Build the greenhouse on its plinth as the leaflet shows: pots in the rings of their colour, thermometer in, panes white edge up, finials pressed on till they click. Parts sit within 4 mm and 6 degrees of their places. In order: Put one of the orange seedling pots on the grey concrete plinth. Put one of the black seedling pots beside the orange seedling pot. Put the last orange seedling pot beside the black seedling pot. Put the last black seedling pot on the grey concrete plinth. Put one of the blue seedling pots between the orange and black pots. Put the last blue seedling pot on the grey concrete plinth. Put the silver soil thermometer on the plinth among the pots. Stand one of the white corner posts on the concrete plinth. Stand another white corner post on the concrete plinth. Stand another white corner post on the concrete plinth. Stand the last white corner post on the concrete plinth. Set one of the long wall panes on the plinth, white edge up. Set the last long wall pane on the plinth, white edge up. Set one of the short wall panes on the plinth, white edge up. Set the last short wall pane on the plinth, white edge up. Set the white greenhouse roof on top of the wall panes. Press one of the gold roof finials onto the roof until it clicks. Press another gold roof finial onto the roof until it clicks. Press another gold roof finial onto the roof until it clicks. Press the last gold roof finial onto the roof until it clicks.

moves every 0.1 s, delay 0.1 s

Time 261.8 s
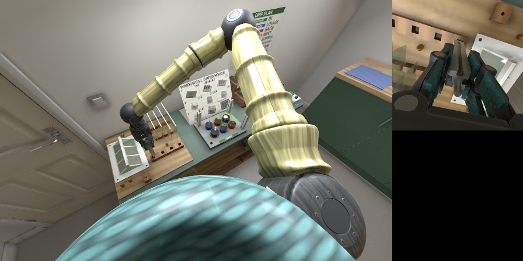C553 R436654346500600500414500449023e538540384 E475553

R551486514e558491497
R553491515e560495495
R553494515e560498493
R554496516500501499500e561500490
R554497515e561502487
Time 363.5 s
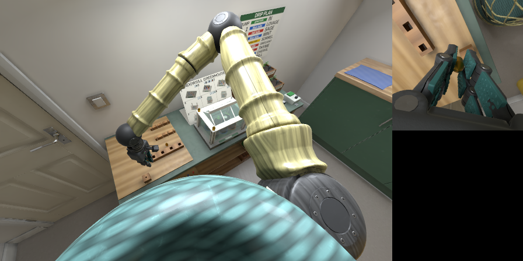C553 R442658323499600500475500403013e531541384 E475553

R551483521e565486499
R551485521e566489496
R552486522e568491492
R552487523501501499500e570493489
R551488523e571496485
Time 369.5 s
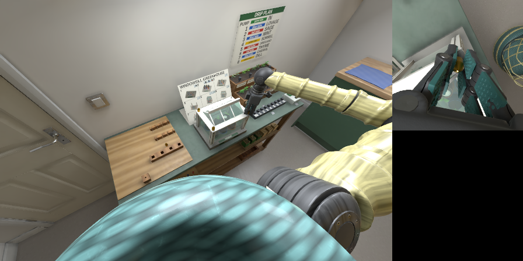C553 R578652400500600500471500404013e661582314 E475553

hold
R499500499
R499503499500500500513
hold
hold
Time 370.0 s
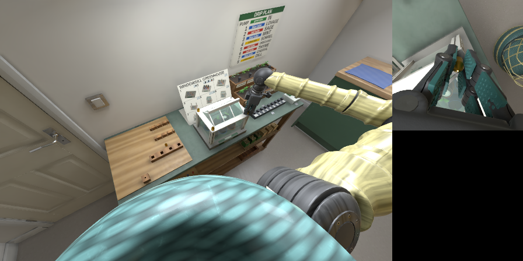C553 R577653400500600501471500404025e661582314 E475553

R498500499
R499499500
R500491500
R499480500
R494467498
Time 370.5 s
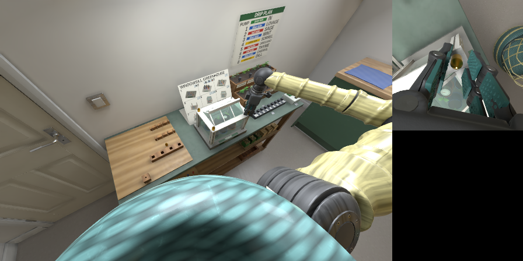C553 R578650400500600501471501404026e663582314 E475553

R487458497
R472459494499502500500
R459466490499505500500
R449474488500506499500
R445481486500507499508
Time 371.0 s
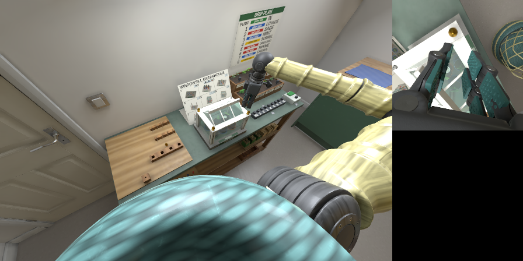C553 R565631397500600500466500406026e657571323 E475553

R443487485500508500500
R441491485500509501500e473464533
R441494486500510501500
R442498487499510501500
R444500487499511501500
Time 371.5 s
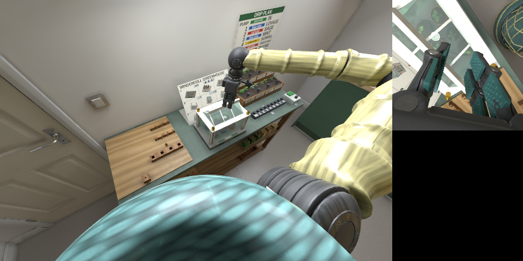C553 R536625390501600501451501413034e641549343 E475553

R445501487500511501500e458470533
R446503487500511501500e455475533
R444504486500512501500
R443505486500512501500
R443507485500511501500e448480528
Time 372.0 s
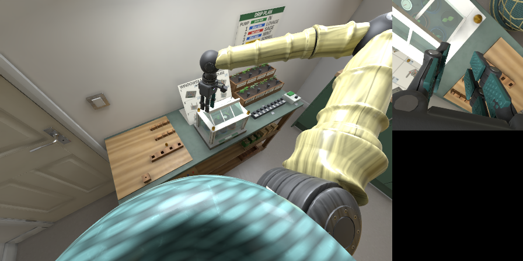C553 R507626383501600501434501425034e615533360 E475553

R444511486500510501500e445487528
R446515487499510501500e443490526
R447519487499510501500e442493524
R448522487500509501500e443498522
R450527487500508501500e443504520
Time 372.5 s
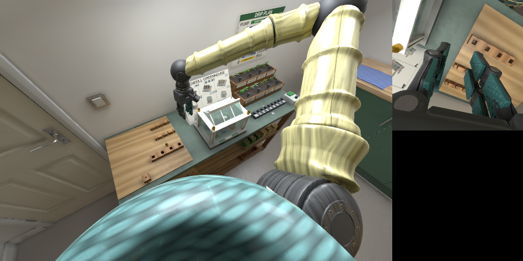C553 R478634376501600500421501438034e584528374 E475553

R453532487500507501500e444508518
R458538489500506501500e447514517
R463542491500505501500e452519515
R469548492500504501500e455524513
R474551493e462528512
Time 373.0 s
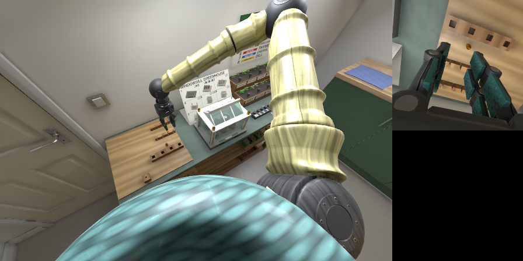C553 R456653371501600499415501448034e556536383 E475553

R481553494501501501500e466530510
R486553495501501501500e471531508
R492549497e480530507
R496541498e486526505
R498529499
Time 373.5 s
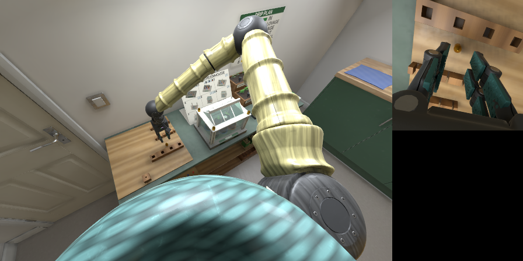C553 R448679369501600500414501450034e542552387 E475553

R500519499
R500508500
hold
hold
hold
hold
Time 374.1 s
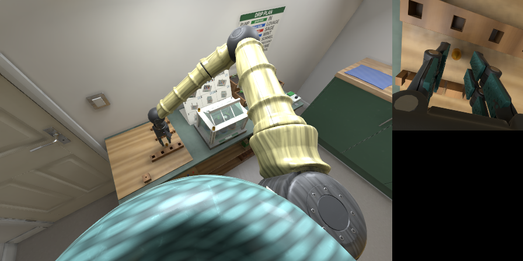C553 R448686369500600500414500450034e540554387 E475553

R500501500
R501501500
hold
R500500500
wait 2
R500506500
R499513500
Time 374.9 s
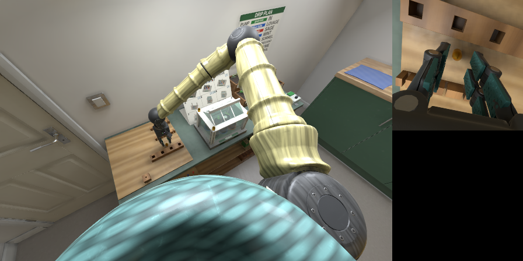C553 R448686369500600500414500450034e540555387 E475553

R499518500e497514502
R499520500
R500517500
R500510500
R500505499
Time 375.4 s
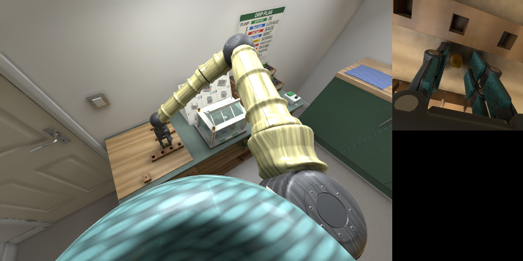C553 R448696369500600500414500449034e537561388 E475553

hold
R500500500
R500499500500500501466
hold
R500500500500500500500
